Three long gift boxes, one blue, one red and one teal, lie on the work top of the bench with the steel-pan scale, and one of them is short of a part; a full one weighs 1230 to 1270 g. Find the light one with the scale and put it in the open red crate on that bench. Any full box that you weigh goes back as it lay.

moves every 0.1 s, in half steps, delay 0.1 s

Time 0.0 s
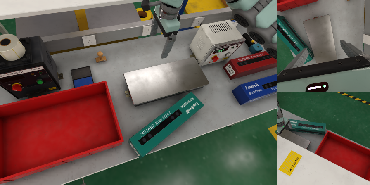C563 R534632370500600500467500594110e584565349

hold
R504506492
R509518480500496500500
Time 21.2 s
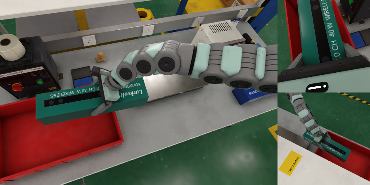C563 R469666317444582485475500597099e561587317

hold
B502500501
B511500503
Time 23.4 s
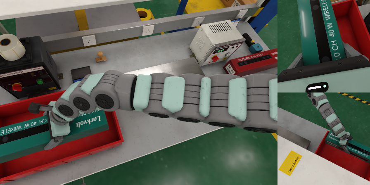C563 R431667284446582481466500594099e523588291

R496542501e500544500
R498548501e498546501
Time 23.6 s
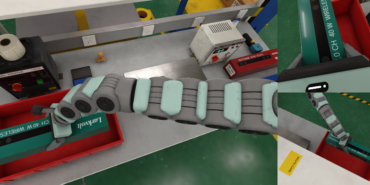C563 R431671284446582480466500594099e523592291

R500542500e501544502
R500536500e503542501
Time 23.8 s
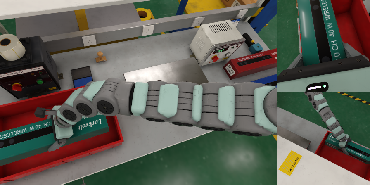C563 R431677284446582481466500594099e522597291

R497532499e503542501
R498532501e503542501
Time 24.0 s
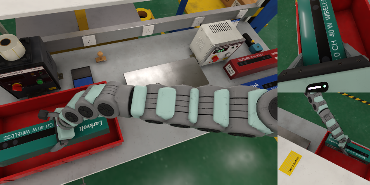C563 R431682284446582480466500594099e522601291

R498534501e503544501
R497534499e503544501
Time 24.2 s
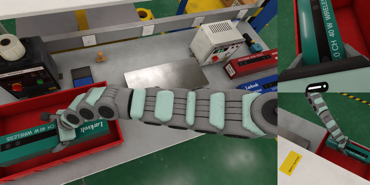C563 R431686284446582480466500594099e522606291

R497536499e503542501
R498534501e503542501
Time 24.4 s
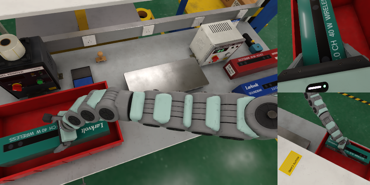C563 R431691284446582480466500594099e522610291

R498532501e503542501
R498532501e503542501
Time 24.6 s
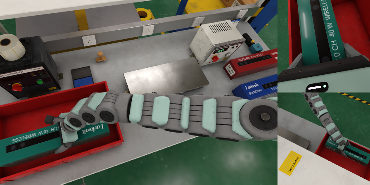C563 R431695284446582480466500594099e522615291

R496532501e503542501
R498534501e503544501
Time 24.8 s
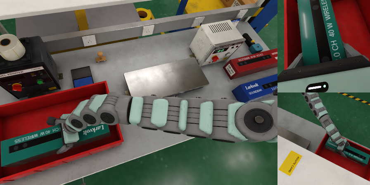C563 R431699284446582480466500594099e522619291

R498532501e506544501
R497524499e507544500
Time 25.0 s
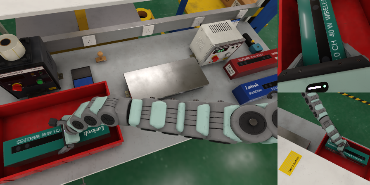C563 R431704284446582480466500594099e522623291

R496510501e503530501
hold
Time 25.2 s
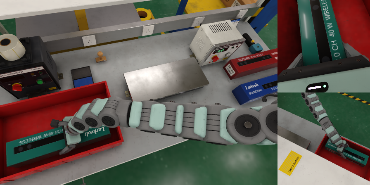C563 R432707284446582480466500594099e523628291

hold
hold
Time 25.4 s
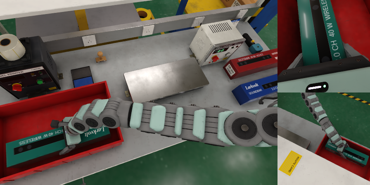C563 R431708283446582480465500594098e523629291

hold
hold
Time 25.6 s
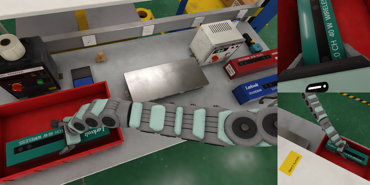C563 R431708284446582480466500594099e523629291

R497502499500500500511
hold
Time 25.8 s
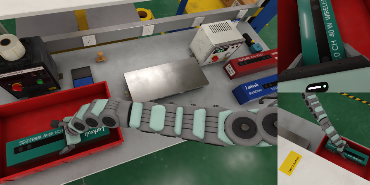C563 R431708284446582480466500594099e523629291

hold
R500502500
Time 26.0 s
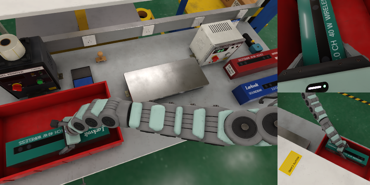C563 R431708284446582480466500594099e523629291

hold
hold
